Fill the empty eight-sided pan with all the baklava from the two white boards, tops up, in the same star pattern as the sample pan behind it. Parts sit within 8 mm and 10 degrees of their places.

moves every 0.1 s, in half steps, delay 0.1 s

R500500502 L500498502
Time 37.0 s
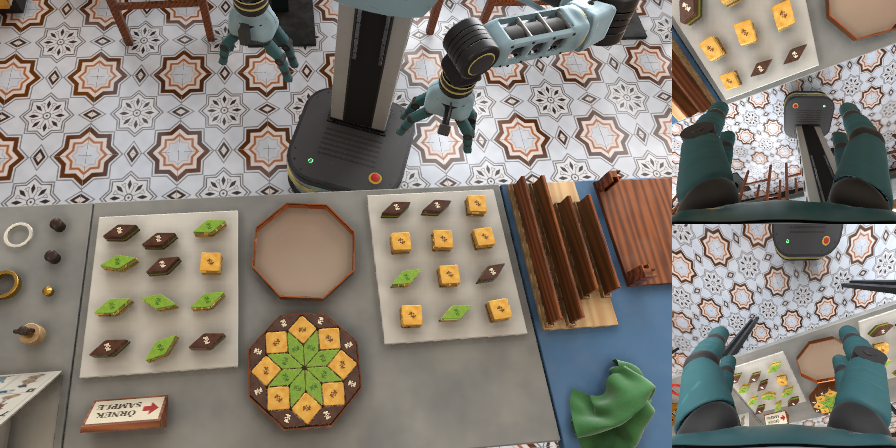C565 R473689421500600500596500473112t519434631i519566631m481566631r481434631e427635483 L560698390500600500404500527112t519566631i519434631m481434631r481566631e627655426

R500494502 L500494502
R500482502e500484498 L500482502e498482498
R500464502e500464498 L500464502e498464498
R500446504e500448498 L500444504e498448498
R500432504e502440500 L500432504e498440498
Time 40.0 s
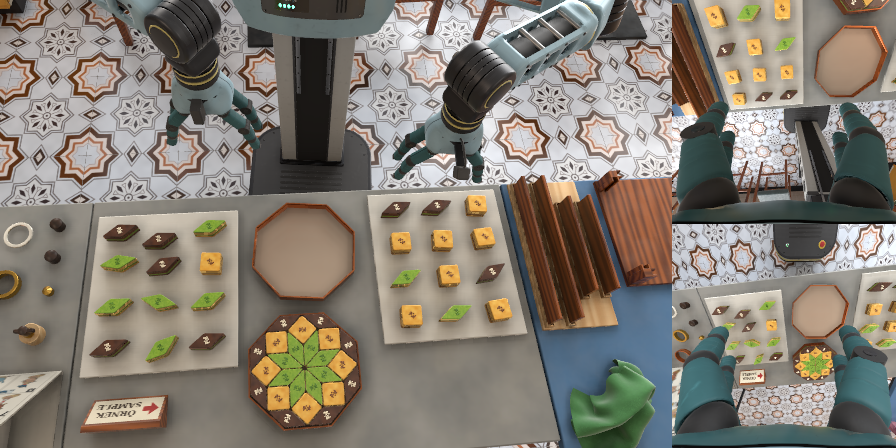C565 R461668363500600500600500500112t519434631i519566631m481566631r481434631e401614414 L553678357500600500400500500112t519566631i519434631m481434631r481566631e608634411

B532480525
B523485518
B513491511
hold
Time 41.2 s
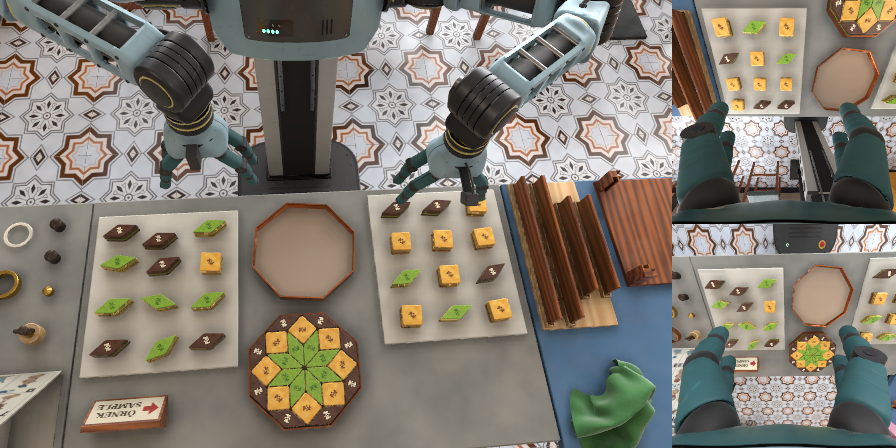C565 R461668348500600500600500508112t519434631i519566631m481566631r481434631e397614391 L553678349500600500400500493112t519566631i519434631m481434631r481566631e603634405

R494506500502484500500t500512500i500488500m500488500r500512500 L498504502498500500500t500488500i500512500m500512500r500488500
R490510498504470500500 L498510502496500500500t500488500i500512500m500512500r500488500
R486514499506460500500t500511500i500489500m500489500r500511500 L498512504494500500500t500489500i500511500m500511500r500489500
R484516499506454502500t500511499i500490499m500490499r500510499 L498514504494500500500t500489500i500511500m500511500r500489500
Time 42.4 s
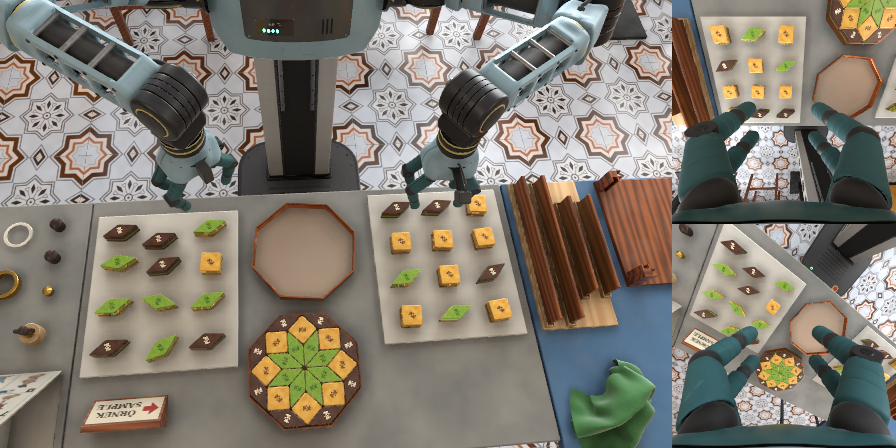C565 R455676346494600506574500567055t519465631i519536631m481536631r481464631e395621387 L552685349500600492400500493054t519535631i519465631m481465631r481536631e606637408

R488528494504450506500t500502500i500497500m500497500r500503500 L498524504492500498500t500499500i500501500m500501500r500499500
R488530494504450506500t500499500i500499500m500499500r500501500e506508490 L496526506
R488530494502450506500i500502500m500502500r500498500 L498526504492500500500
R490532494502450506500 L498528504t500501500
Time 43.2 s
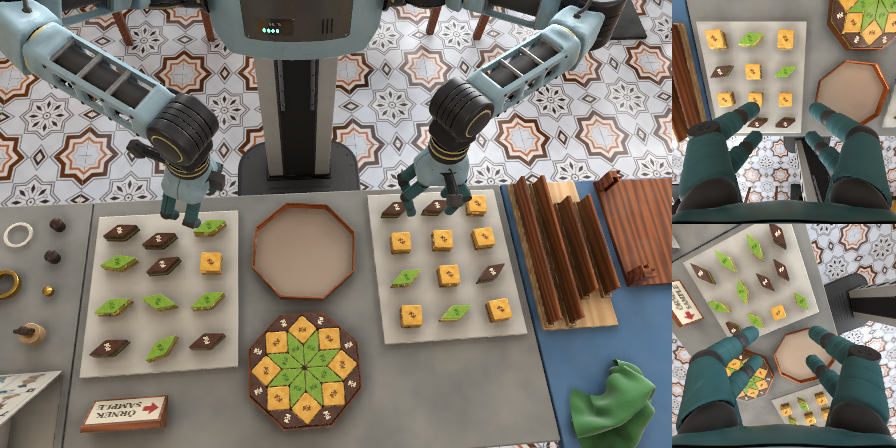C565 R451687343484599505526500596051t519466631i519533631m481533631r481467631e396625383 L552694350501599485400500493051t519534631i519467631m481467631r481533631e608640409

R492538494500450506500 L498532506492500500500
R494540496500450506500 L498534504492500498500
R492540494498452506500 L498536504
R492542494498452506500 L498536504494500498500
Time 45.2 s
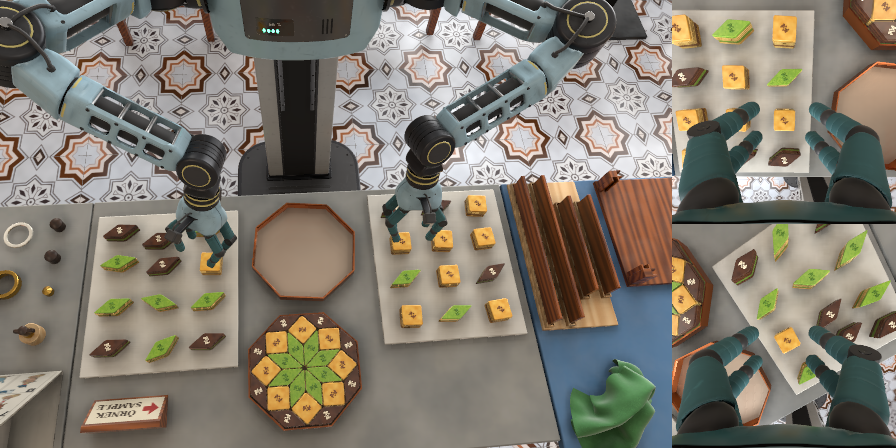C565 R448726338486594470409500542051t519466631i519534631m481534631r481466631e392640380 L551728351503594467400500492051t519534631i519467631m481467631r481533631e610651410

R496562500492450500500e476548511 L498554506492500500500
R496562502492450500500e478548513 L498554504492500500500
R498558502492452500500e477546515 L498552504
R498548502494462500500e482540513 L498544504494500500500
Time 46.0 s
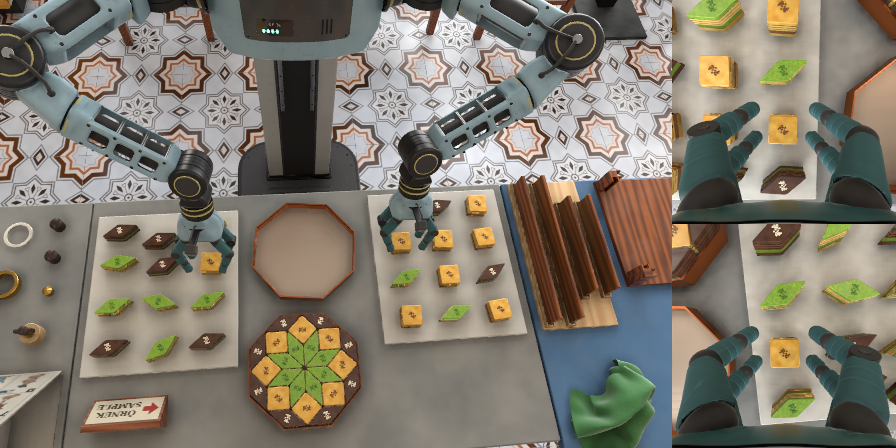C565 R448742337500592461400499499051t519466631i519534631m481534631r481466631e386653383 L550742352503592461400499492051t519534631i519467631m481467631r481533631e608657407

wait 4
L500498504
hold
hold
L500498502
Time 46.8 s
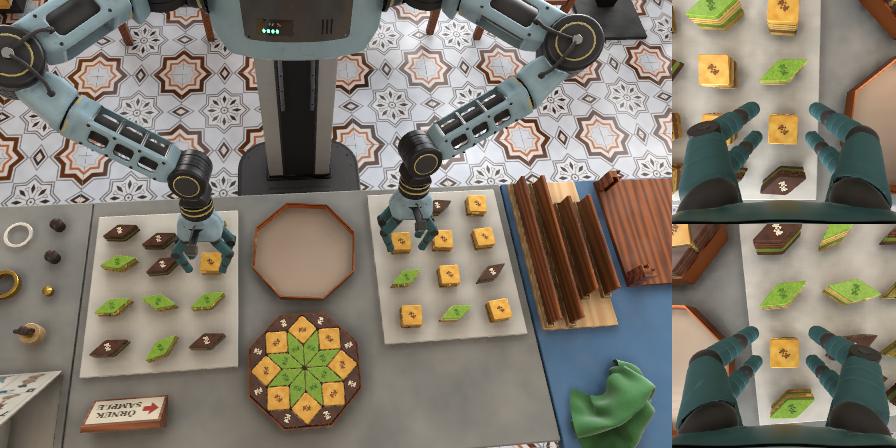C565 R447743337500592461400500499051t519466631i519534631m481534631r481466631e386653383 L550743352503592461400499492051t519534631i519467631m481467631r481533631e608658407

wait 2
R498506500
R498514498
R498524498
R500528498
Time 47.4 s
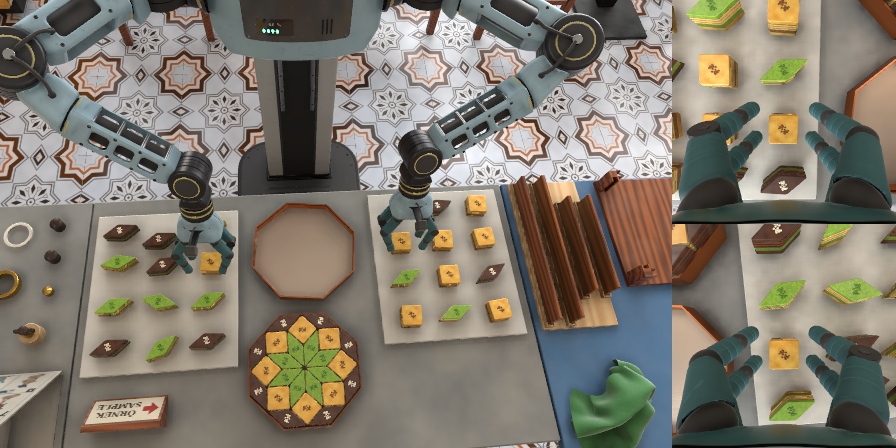C565 R447744337500592461400500499051t519466631i519534631m481534631r481466631e386654383 L550742352503592461400499492051t519534631i519467631m481467631r481533631e608658407

R500528500
R500524502
R498516502
R498510502t500506500i500494500m500494500r500506500
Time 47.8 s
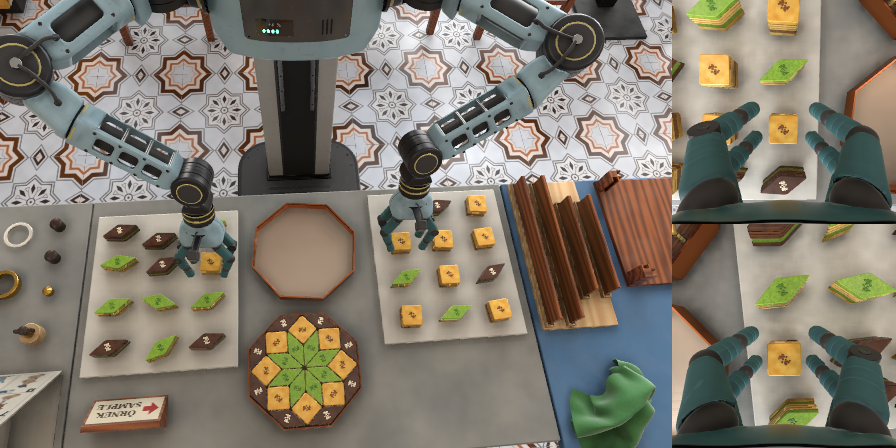C565 R447748337500592461400500499051t519466631i519534631m481534631r481466631e387656382 L550742352503592461400499492051t519534631i519467631m481467631r481533631e608658407

R500506502500500498500t500512500i500488500m500488500r500512500
R500504502t500512500i500488500m500488500r500512500
Rt500503499i500495499m500495499r500505499
Rt500502499i500494498m500491498r500508498
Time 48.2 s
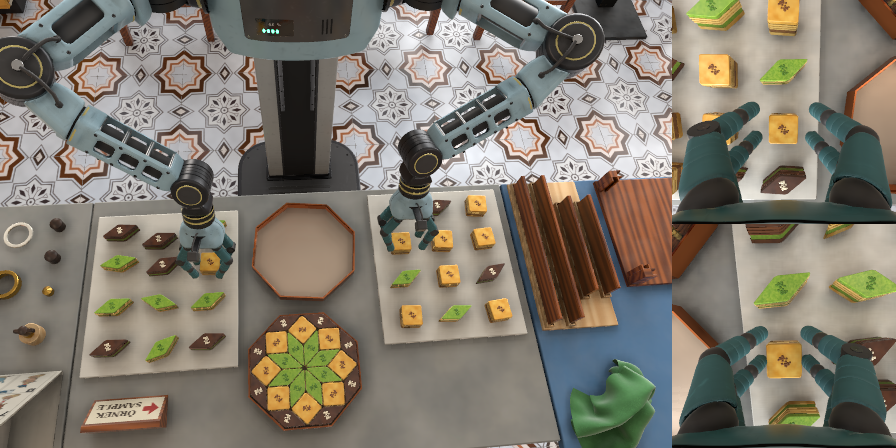C565 R447749337501592461400500499031t519477631i519524631m481528632r481473632e387657382 L550742352503592461400499492051t519534631i519467631m481467631r481533631e608658407

R500492502t500503498i500491497m500487496r500513496
R500480502
R500462502i500494498
R502450504i500498499
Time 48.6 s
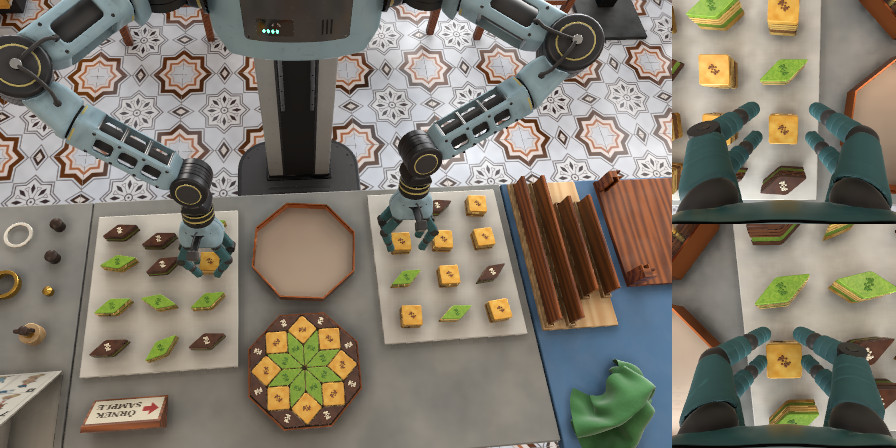C565 R447748337501592461400500499021t519480629i519516629m481527631r481473631e387656382 L550743352503592461400499492051t519534631i519467631m481467631r481533631e608658407

R518448513
R539456527e516482487
R570468545500502500500e537488469
R594480561e564498452
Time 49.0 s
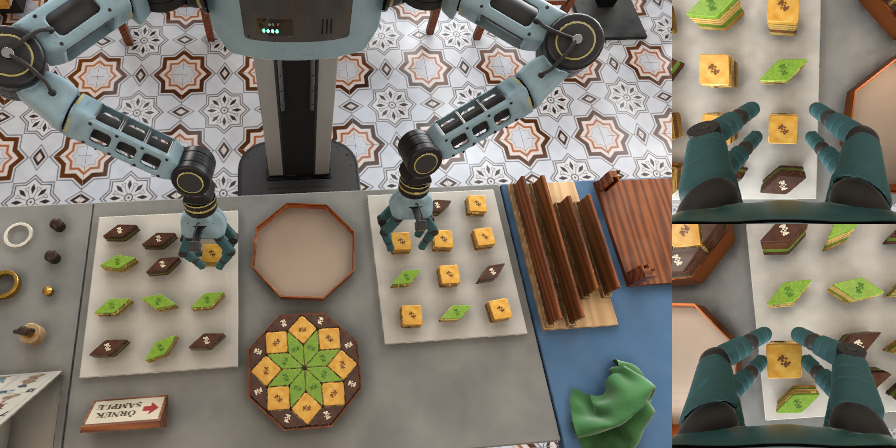C565 R451740339501592461400501499019t519480629i519515628m481527631r481473631e386653383 L550742352503592461400499492051t519534631i519467631m481467631r481533631e608658407

R611490572500504500500
R617496578
R615500578500504500500
R611504576
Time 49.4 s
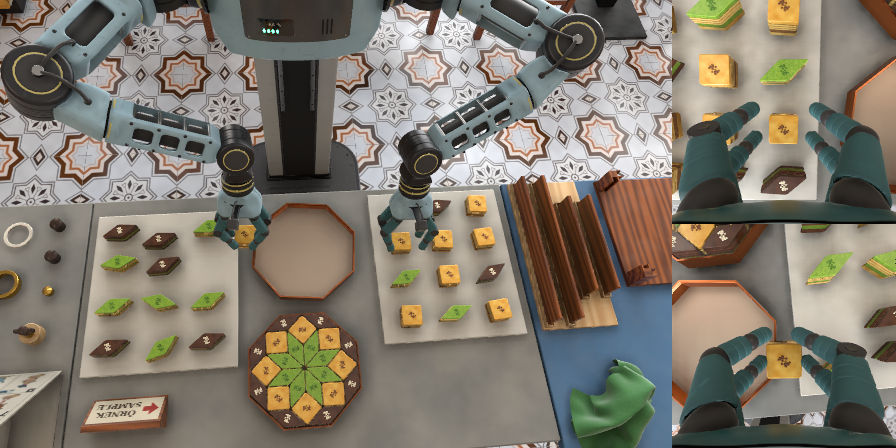C565 R468739350500592461400500501019t519480629i519515628m481527631r481473631e397654375 L550743352503592461400499492051t519534631i519467631m481467631r481533631e608658407

R590506561
R566506546
R539504527
hold
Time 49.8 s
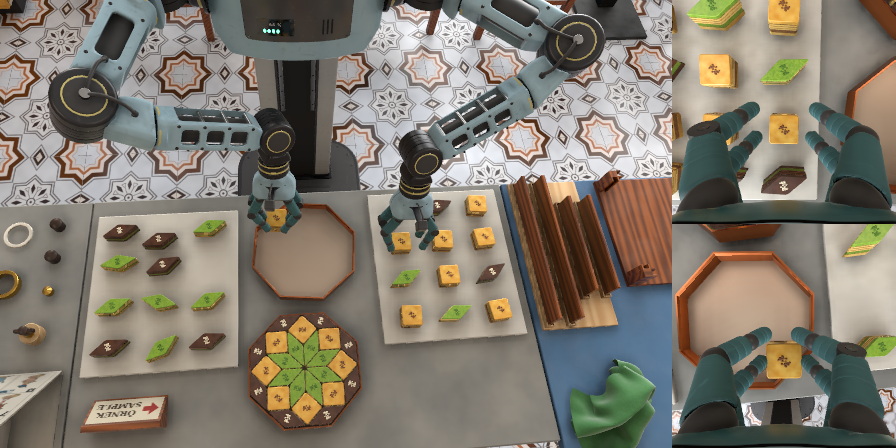C565 R482740359499592461400500502019t519480629i519515628m481527631r481473631e413658369 L551743352503592461400499492051t519534631i519467631m481467631r481533631e608658407

R504500506
hold
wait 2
R498504502500502500500 L500506498500502498500
R498512502 L500514496
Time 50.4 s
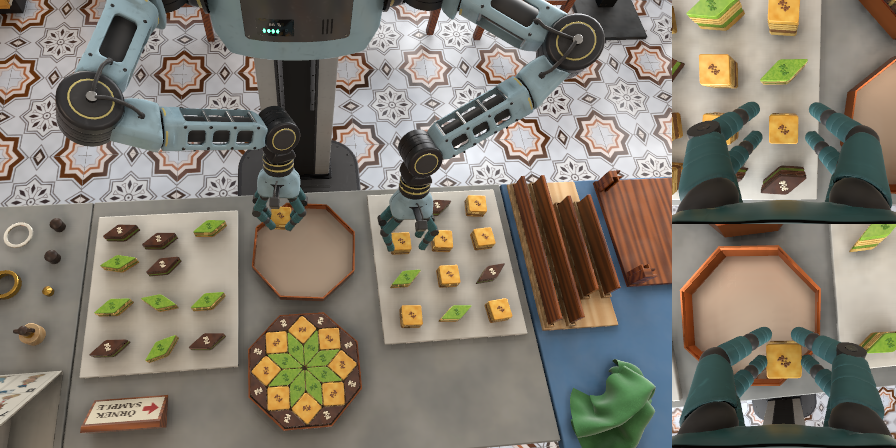C565 R484740360499592461400500502019t519480629i519515628m481527631r481473631e415659368 L550743352503592461400499492051t519534631i519467631m481467631r481533631e608658407

R498528502 L500524496
R498540502e512518500 L498528498
R498544504e512520500 L498528502
R498540504e512516500 L498522502
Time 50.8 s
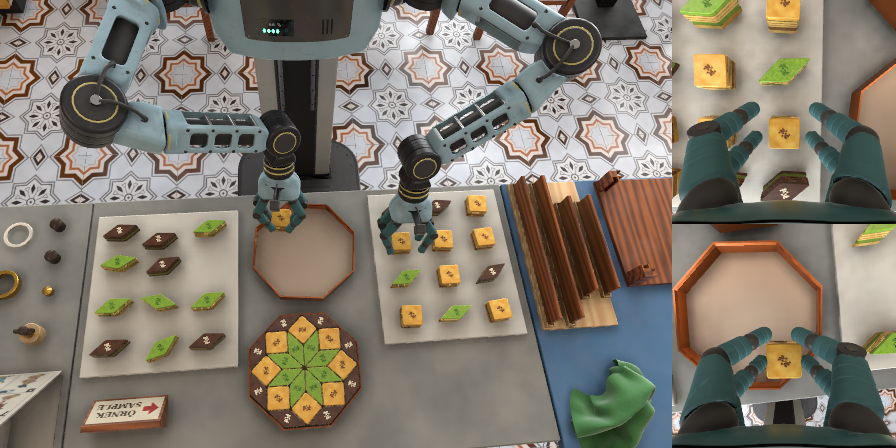C565 R484744360499592461400500503019t519480629i519515628m481527631r481473631e416661368 L551746351503592461400500493051t519534631i519467631m481467631r481533631e607659406

R498528502e508512500 L498516502
R498518502r500512497e504512502 L500510502t500494500i500506500m500506500r500494500
Rt500497501i500504501m500492498r500508498e502510502 L500506502t500488500i500512500m500512500r500488500
R500504502t500492502i500512503m500500499r500500499 L500504502t500488500
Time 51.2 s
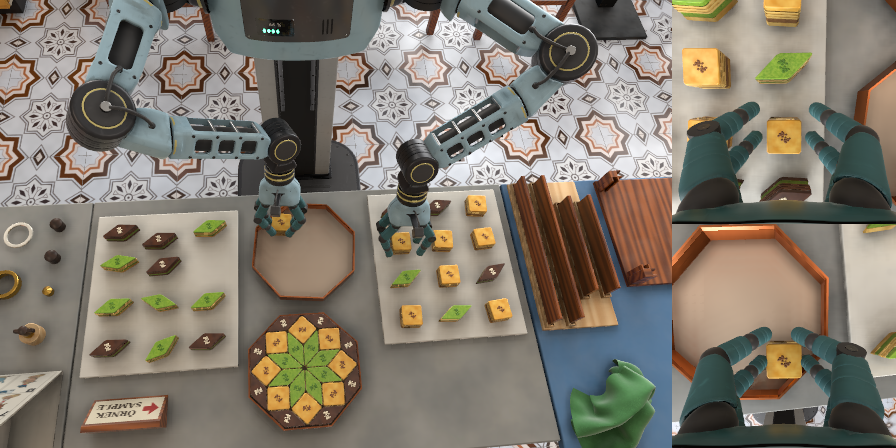C565 R484749360499592461400500503019t519480629i519515628m481527631r481473631e417664368 L551749351503592461400500493049t519533631i519467631m481467631r481533631e607660405

Rt500488502i500516503m500505500r500495500 Lt500498500i500505499m500505499r500495499
Ri500514502m500506500r500494500 L498500502t500499499i500506498m500508498r500492498
R498492502i500509501 L498492502t500497498i500508497m500513496r500487496
R498484502m500503500 L498480502
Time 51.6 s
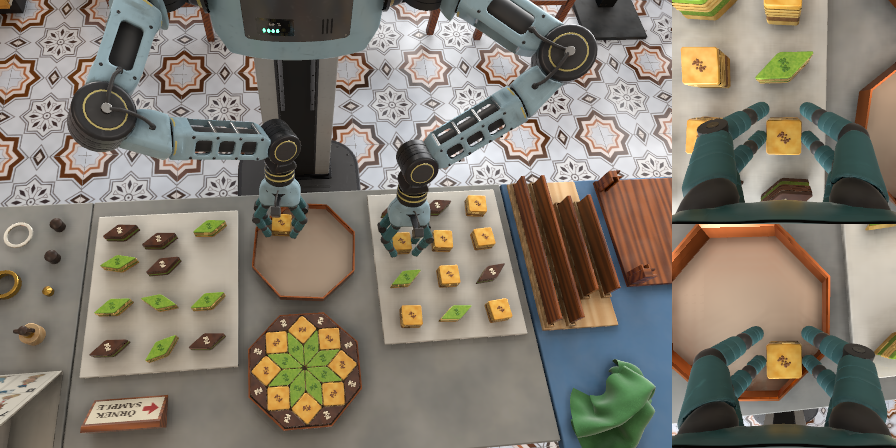C565 R484750360499592461400500503042t519470631i519528631m481530631r481470631e417665368 L551750351503592461400500493031t519525631i519477630m481473631r481527631e606660405

R498470502m500501500r500499500 L498462502t500497499
R496462502500502500500 L496450502
R476462497500508500500 L484450505500502500500
R450470494500516500500t500505500i500495500m500495500r500505500 L470456507
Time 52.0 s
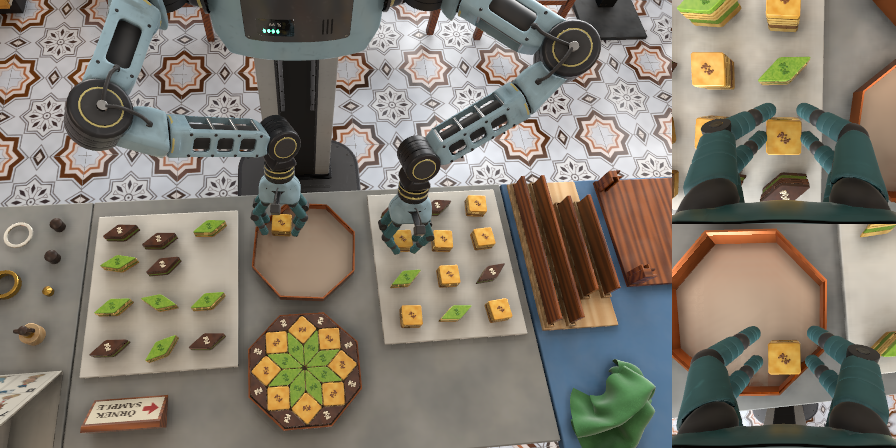C565 R484746360499592461400500503048t519468631i519532631m481533631r481467631e416663368 L550745351503592461400500493020t519520629i519484628m481473631r481527631e608659406

R413478487500526500500 L448468512500504500500
R385486484500536500500r500505500e413476531 L430478515500504500500
R365490481500544500500t500503500i500496500m500496500r500504500 L419488519500506500500e458500445
R357494479500546502500t500506498i500491498m500491498r500509498 L415492519
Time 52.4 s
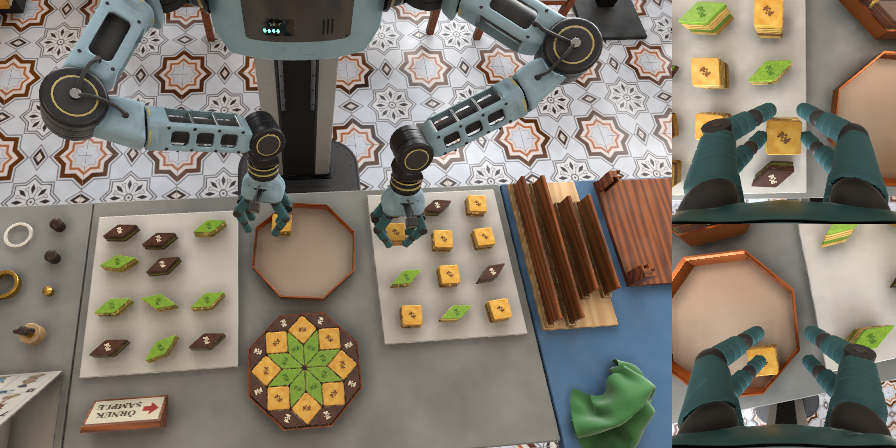C565 R472742359495592462401501515040t519472631i519528631m481529631r481471631e406659371 L544739352502592461400500495020t519520629i519485628m481473631r481527631e606657404

R355496479500548502500t500501500i500499500m500499500r500501500 L413496521500506500500
R355498481500548502500t500499500i500501500 L413498521500506500500
R355500481500548502500 L415500521500506500500
R357502481500546502500 L415502521500506500500
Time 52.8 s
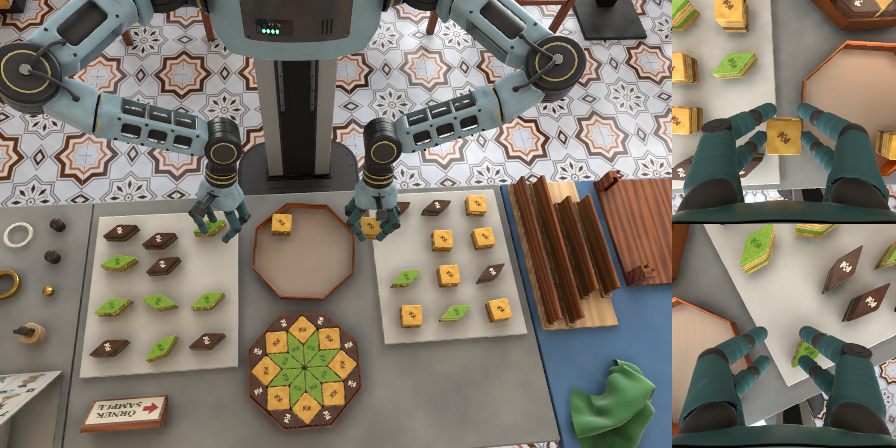C565 R449741355485592464408501540034t519475631i519524631m481525630r481475631e389656380 L530739355501592461400500498020t519520629i519485628m481473631r481527631e598658394

R359506483500546502500 L415504521
R365508483500544502500i500501500 L421506521500506502500
R389506488500536502500 L435506516
R420504491498528502500 L452504512
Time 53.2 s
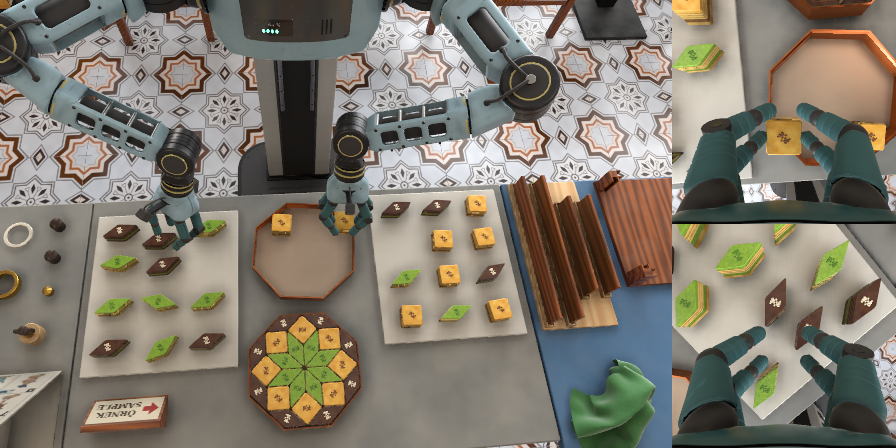C565 R426742352477592470421500562037t519473631i519526631m481527631r481473631e376656394 L516739358500592461400501500020t519520629i519485628m481473631r481527631e587662386

R454502496 L474502509
hold
hold
L500500502
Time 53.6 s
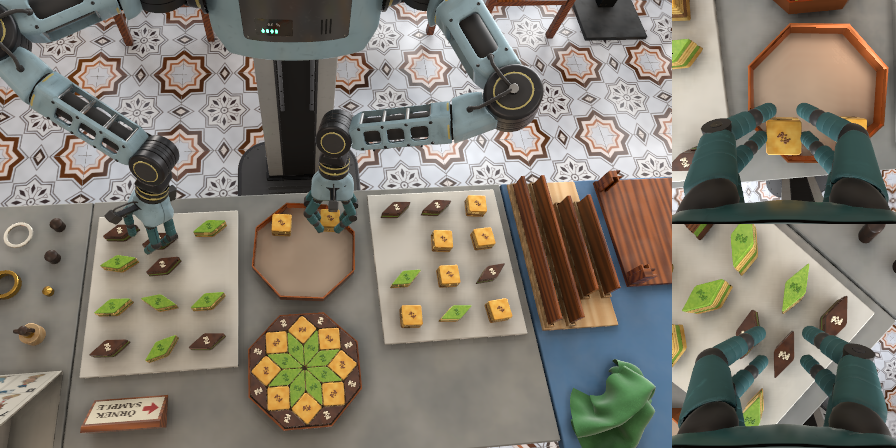C565 R416743350473592472429500571037t519473631i519527631m481527631r481473631e372656400 L510740360499592461400500502020t519520629i519485628m481473631r481527631e582663383

R500498502500500500500
hold
hold
hold
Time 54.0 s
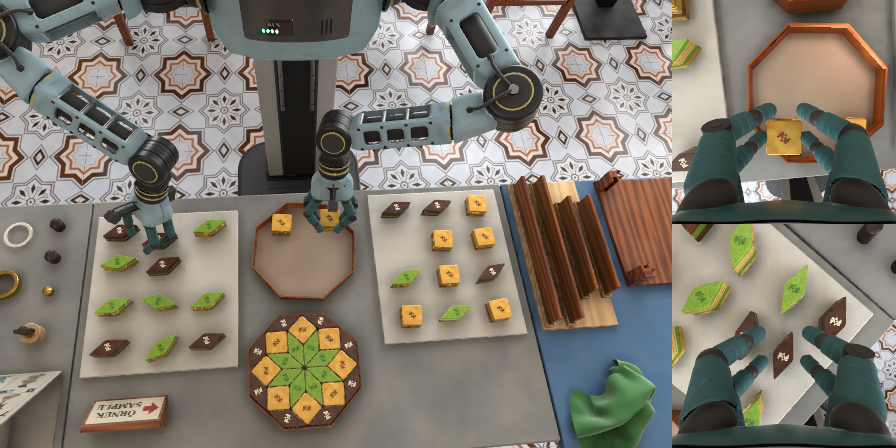C565 R415743350472592472429500571037t519473631i519527631m481527631r481473631e372656400 L510740360499592461400500502020t519520629i519485628m481473631r481527631e582663383

L502498502
hold
R504498502 L504498502
hold
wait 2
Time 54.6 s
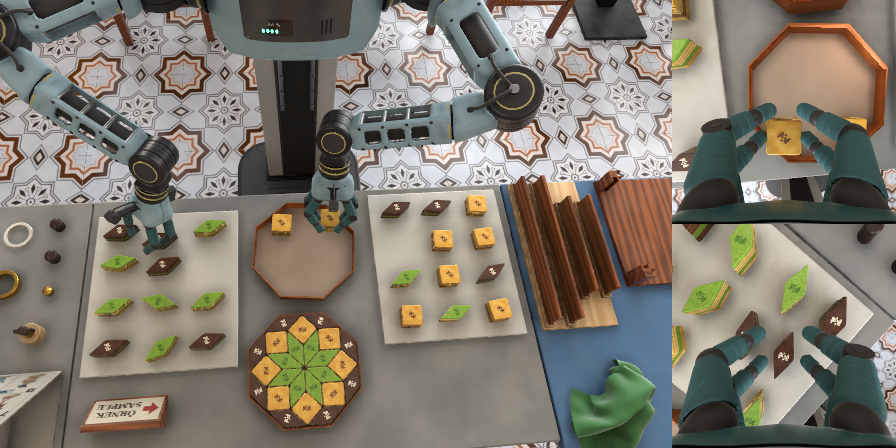C565 R416743350473592472429500571037t519473631i519527631m481527631r481473631e372656400 L510740360499592461400500502020t519520629i519485628m481473631r481527631e583663384

hold
R502506502 L502504502e496496498
R502512502500498500500 L502512504
R502522502 L502528504
R500528502 L502542504
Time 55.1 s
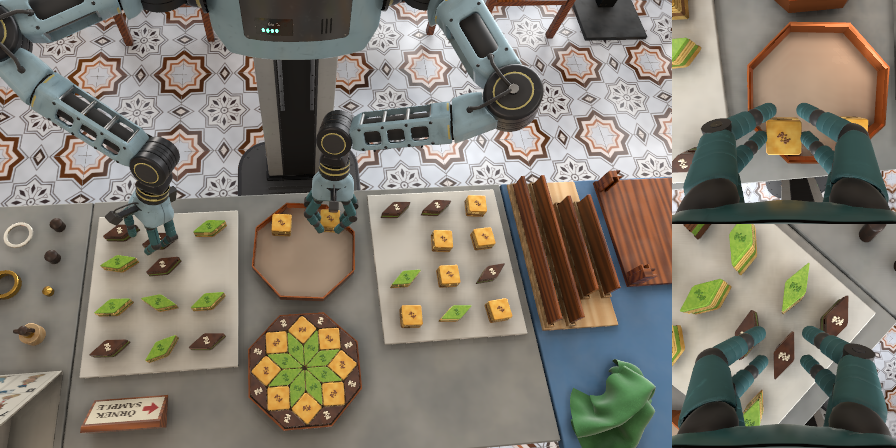C565 R416744350473592472429500571037t519473631i519527631m481527631r481473631e373656399 L510741360499592461400500502020t519520629i519485628m481473631r481527631e582663383

R500526502 L502546502
R500522502 L500540502
R502516502 L500528504
R502510502t500505500i500494500m500495500r500506500 L502516502m500512497r500488497
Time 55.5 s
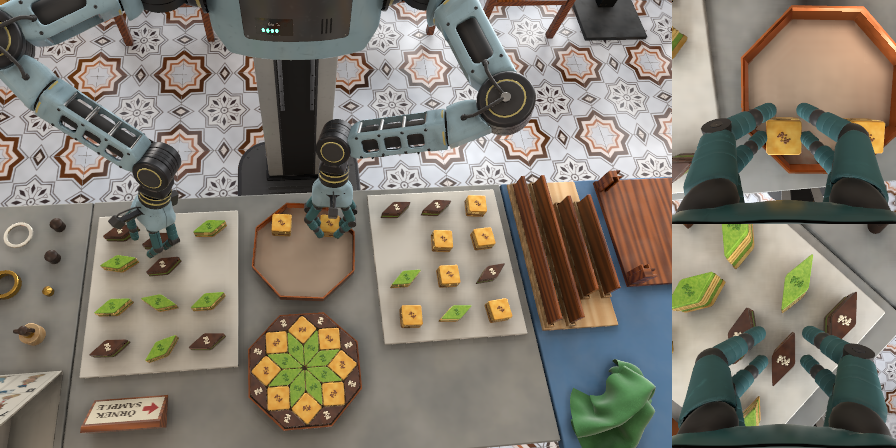C565 R416748350473592472429500570037t519473631i519527631m481527631r481473631e374658398 L510748360499592461400500502020t519520629i519485628m481473631r481527631e581667383

R502506502t500511500i500488500m500488500r500512500 L502508502t500503501i500496501m500508498r500492498
Rt500511500 L502504502t500508501i500489502m500500499r500500499
Rt500502499i500496499m500496499r500504499 Lt500511502i500484503m500495500r500505500
Rt500501499i500495498m500493497r500507497 Lt500509501i500486502m500494500r500506500
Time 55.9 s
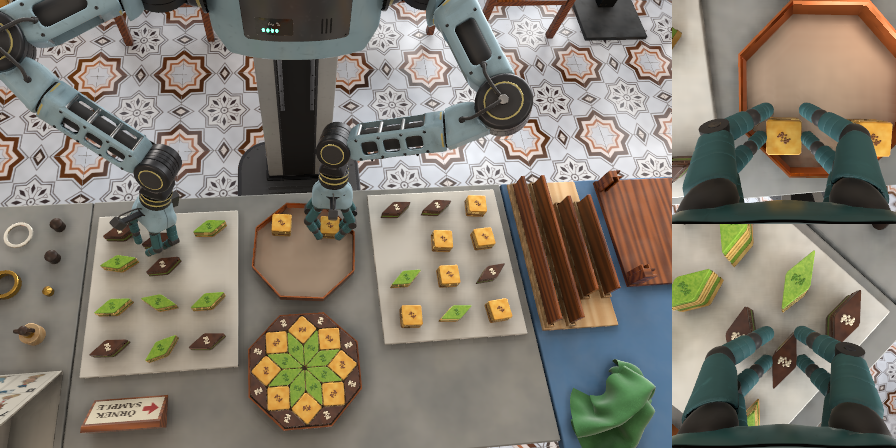C565 R416750350473592472429500570018t519483631i519517631m481521632r481479632e374658397 L510750360499592461400500502030t519525630i519479629m481472631r481528631e581668384

R500492502t500503498i500492496m500488495r500512495 L500492502
R500480502 L500484502m500497500r500503500
R502462502m500488496 L500472502t500501500m500499500r500501500
R506450504i500498499 L504462500
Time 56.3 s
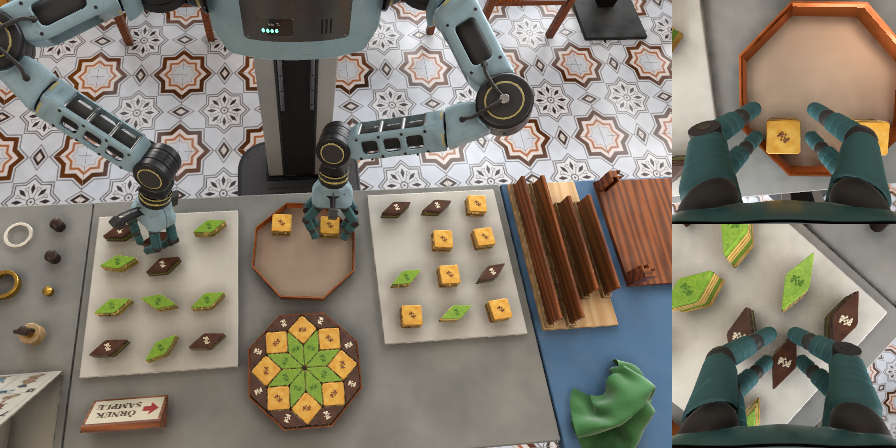C565 R416748350473592472429500570009t519486629i519510628m481521631r481480631e374658398 L510749360499592461400500502047t519532631i519468631m481467631r481533631e581668384

R520450507 L514462487
R543458514 L527468471
R575470521 L546478448
R601480528 L563484428500498500500
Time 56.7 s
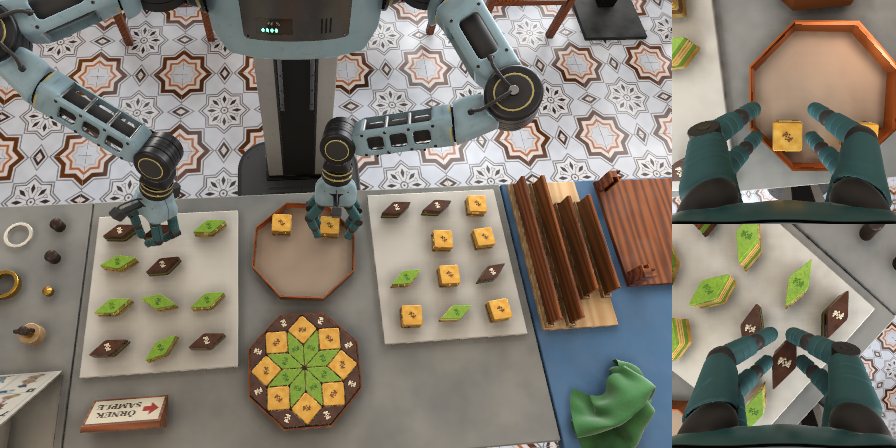C565 R419741351473592472429501570007t519486629i519509627m481521631r481480631e373656399 L513743357499592461400500502048t519532631i519468631m481467631r481533631e583664384

R619488536500502500500 L575490417
R625492537 L581492413498496500500e537476523
R628494539 L581494411
R626496539502502500500 L581496411
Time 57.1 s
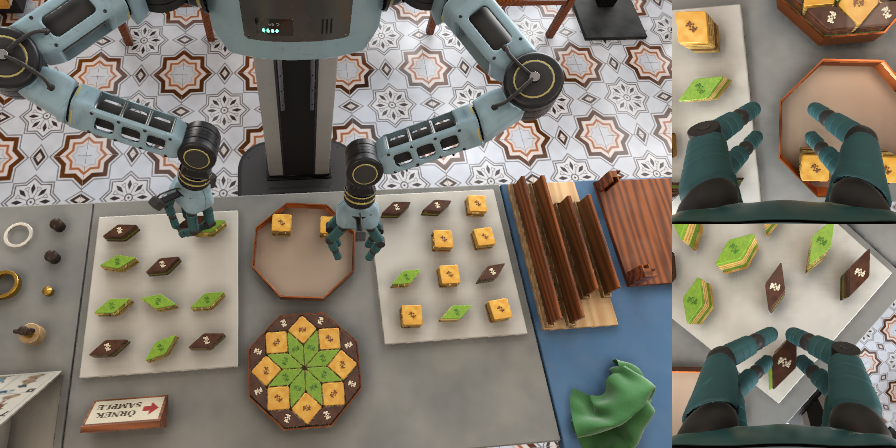C565 R438739356472592472429500571007t519486629i519509627m481521631r481480631e382658387 L524742344500592461400500501048t519532631i519468631m481467631r481533631e590661388

R626498541e611522424 L579496411500498500500
R628500539 L579498411500496500500
R628502539 L579500411
R626502539500502498500 L579500411
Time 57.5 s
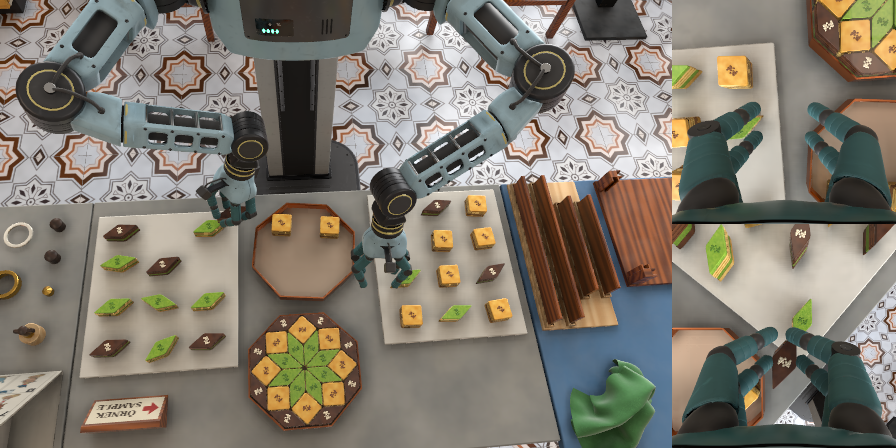C565 R458739362472592473430500571007t519486629i519509627m481521631r481480631e400661374 L537741329500592462400500499048t519532631i519468631m481467631r481533631e593658390

R624504540 L577502413498498498500
R617506538 L573502417
R597506530 L560504434498498500500
R571504523 L542502452498498500500
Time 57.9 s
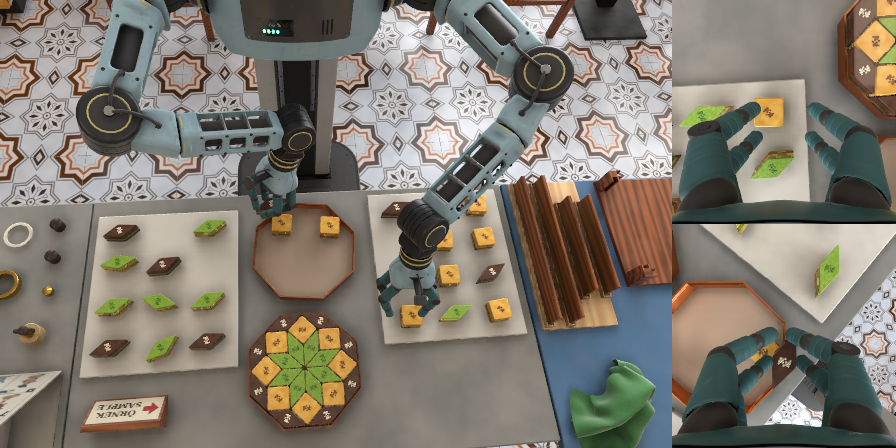C565 R478740368471592473431500572007t519486629i519509627m481521631r481480631e420667368 L550742315501592462400500498048t519532631i519468631m481467631r481533631e593659390

R539502515 L523502473
R516500509
hold
R500498502
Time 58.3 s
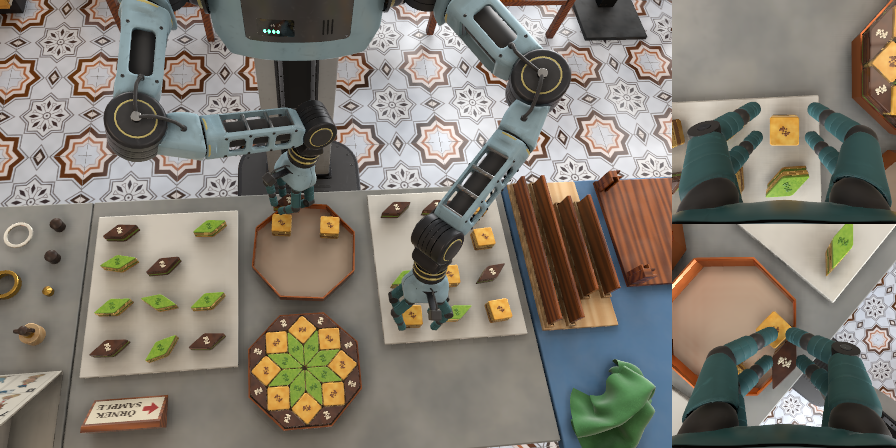C565 R485740371472592473431500572007t519486629i519509627m481521631r481480631e429669367 L554743310501592461400500497048t519532631i519468631m481467631r481533631e592660390

R500498502500500500500
hold
hold
hold
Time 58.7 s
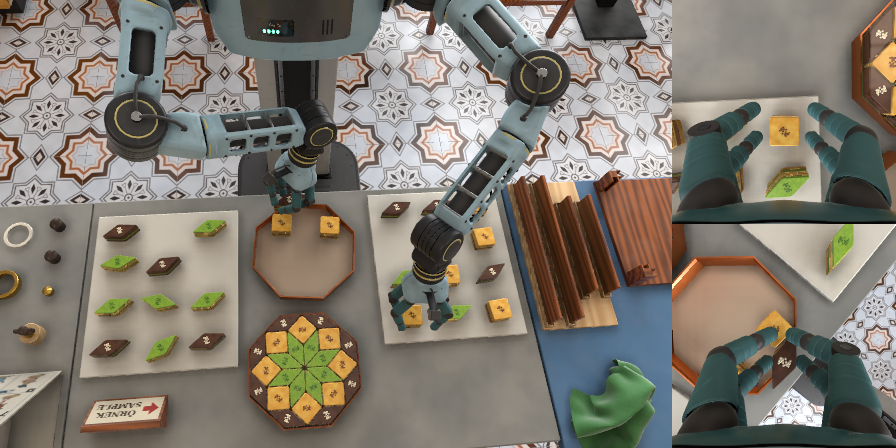C565 R486740371472592473431500572007t519486629i519509627m481521631r481480631e429669367 L554743310501592461400500497048t519532631i519468631m481467631r481533631e592660389

hold
R494500500 L496498502
L494498502
hold
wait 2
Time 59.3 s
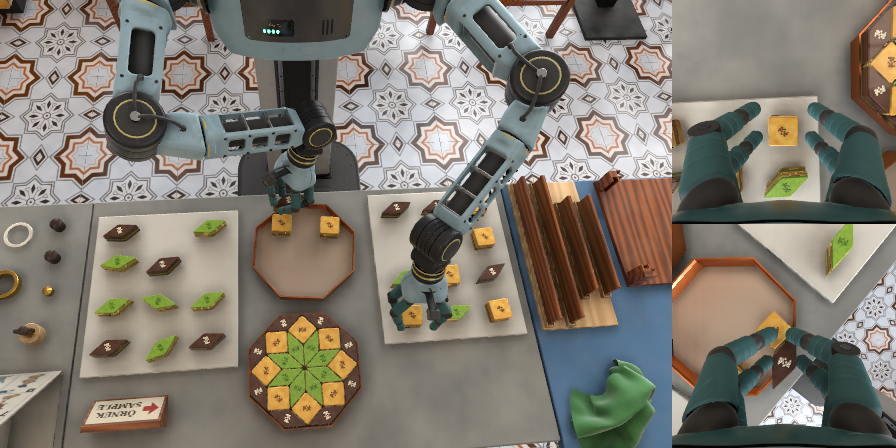C565 R485740370472592473431500572007t519486629i519509627m481521631r481480631e429669367 L553743310501592461400500497048t519532631i519468631m481467631r481533631e592660389

hold
R500506504500504500500 L500504502t500501500i500499500m500499500r500501500e492498492
R502514506500506500500 L502512500
R502528506 L502522500
R500540504 L500528502i500499500
